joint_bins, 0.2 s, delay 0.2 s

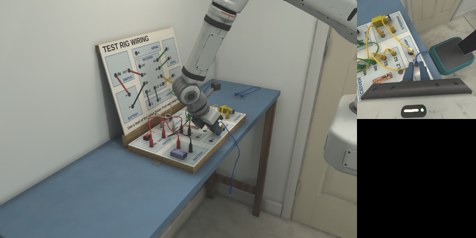R joints -20 57 100 -35 55 158, 517 51 867, -21 -57 -79, -94 34 1, 15. Torso joints 613. Base. Camera 138 908 1346, 48 -77 -43, -85 -53 0

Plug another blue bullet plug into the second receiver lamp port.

127 126 127 130 130 127 52 128 128 128 128
